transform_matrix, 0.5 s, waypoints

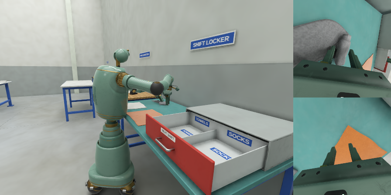R 430 -334 962, 0 0 -100, -73 -69 0, 40. L 654 117 860, 13 -70 -70, -31 -70 64, 44. Base. Camera -241 -1339 1265, 41 89 -21, 91 -42 1
right matrix: 0.686 -0.728 0.002 0.430 -0.728 -0.686 -0.003 -0.334 0.004 0.000 -1.000 0.962; gripper: 0.040
left matrix: 0.943 -0.309 0.126 0.654 -0.137 -0.702 -0.698 0.117 0.305 0.641 -0.704 0.860; gripper: 0.044
base: 0.000 0.000 0.000

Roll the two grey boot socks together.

right matrix: 0.686 -0.728 0.003 0.430 -0.728 -0.686 -0.003 -0.334 0.005 0.000 -1.000 0.962
left matrix: 0.900 -0.412 0.142 0.656 -0.337 -0.865 -0.373 0.124 0.276 0.288 -0.917 0.903
